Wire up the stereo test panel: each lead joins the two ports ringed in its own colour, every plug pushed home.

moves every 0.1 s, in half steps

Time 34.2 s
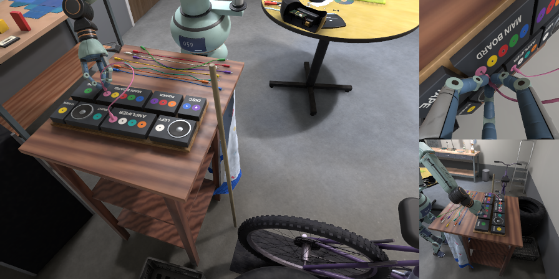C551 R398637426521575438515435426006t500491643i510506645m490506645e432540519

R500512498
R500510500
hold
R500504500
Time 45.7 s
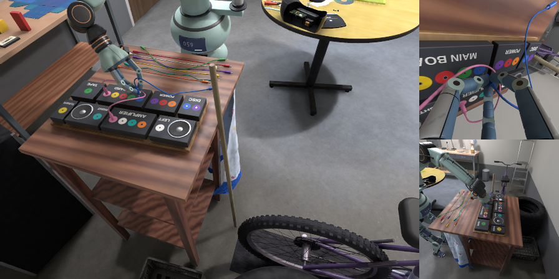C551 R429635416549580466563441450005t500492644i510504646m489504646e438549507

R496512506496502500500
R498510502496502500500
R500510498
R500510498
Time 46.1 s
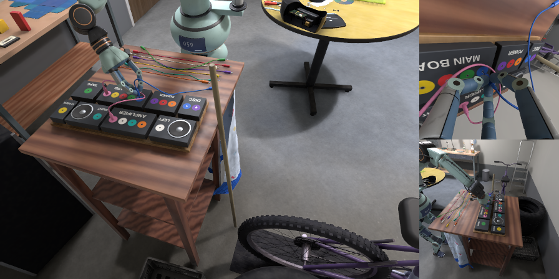C551 R429637417548580463562439451005t500492644i510504646m489504646e438549507

R500510500
R500508500
hold
hold
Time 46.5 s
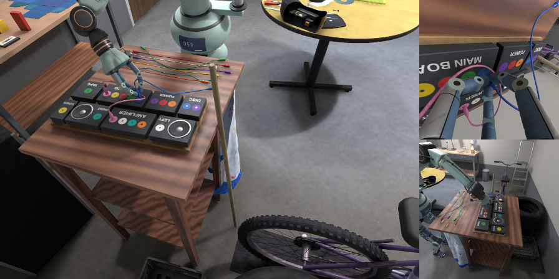C551 R429638417548579463562439451004t500492643i510504646m489504645e437549507

hold
hold
R500508500500498498500t500513492i475487482m525487482
R500512500t500521485i465482469m535482470
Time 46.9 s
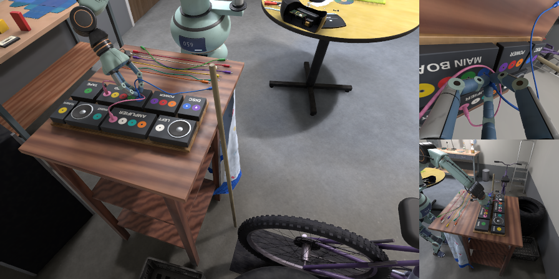C551 R429638417548579463562439451004t500492643i510504646m489504645e437550507

R500514500t500522484i464481467m536481468
R502514500m536481467
R500514500t500515488m534482468
R502514500t500516489
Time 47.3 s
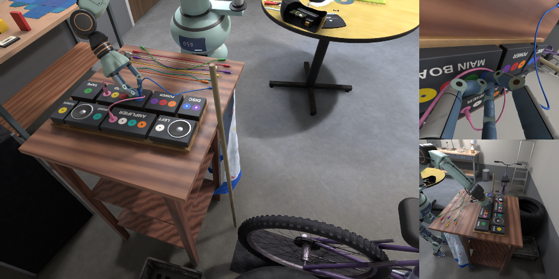C551 R428640417549579463562439451000t500499639i509495643m495504644e437551506

R504512500m531481470
R504512500t500491507i496507503m495501502
Rt500491507m495501502
R500500500t500493506
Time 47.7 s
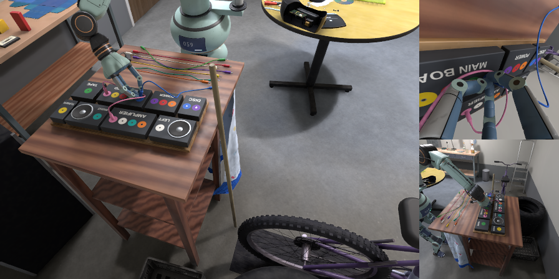C551 R428642417549579463562439451000t500498641i510498646m490506646e436552506

Rt500496505i493504501
Rt500497504i491503500
Rt500499503i490502499
Rt500500503i489501498
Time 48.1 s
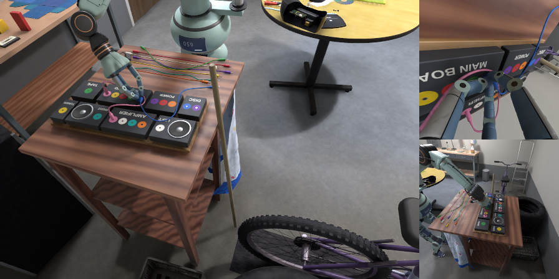C551 R428642417549579464562439451001t500499644i510499649m489507647e436552506

R502504498t500501503
Rt500502498i483496492m509494495
Rt500514489i467487477m525485483
Rt500524480i456480459m536478468
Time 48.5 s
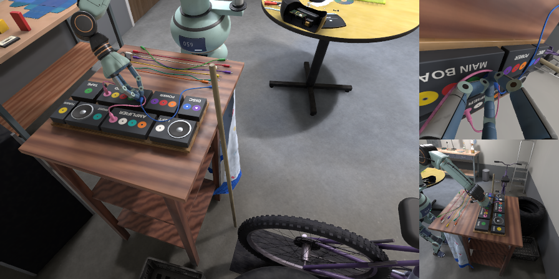C551 R428642417549579464562439451000t500501645i510500650m490507646e436552506

R500500500t500526479i454479455m536478465
hold
hold
Rt500521483
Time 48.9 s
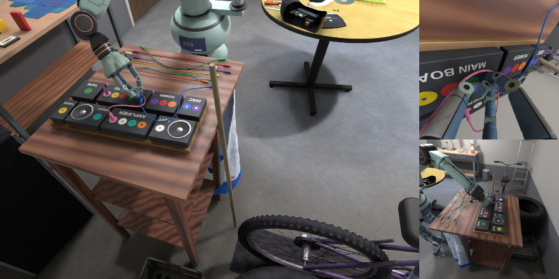C551 R429641417549579464562439451001t500506641i508497648m492508646e437551506

R500500500
Ri461486461
Ri460486460m536473465
hold
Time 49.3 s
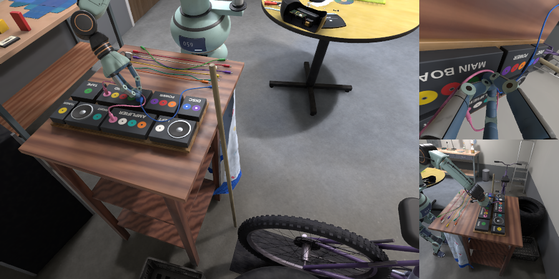C551 R429641417549579464562439451004t500508641i505494647m492511646e437551506

Rt500519483i460485460m536474465
Rt500513488i466488469m531478473
Rt500494500i485499488m515487490
Rt500481504i504510498m499497499
Rt500481505i508513500m495499501
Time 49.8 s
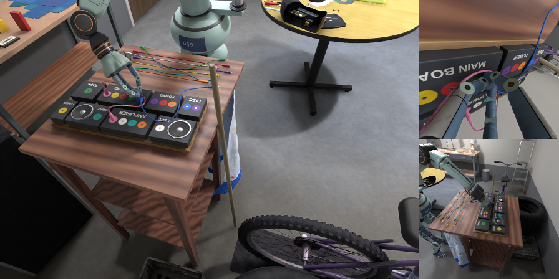C551 R429641417549579464562439451003t500506641i507493646m492510646e437551506

Rt500481506m495499501
Rt500485506
Rt500491502i501504500
Rt500493501
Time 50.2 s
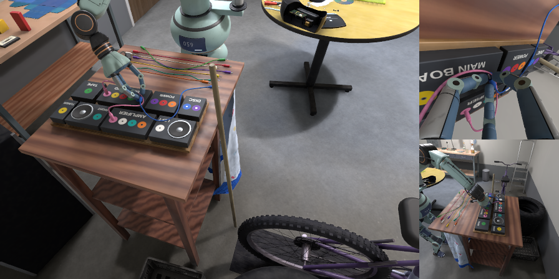C551 R429641417549579464562439451012t500489646i514506647m487508647e437551506

Rt500493501
Rt500493502
R498504500t500492502
R498506498t500492503
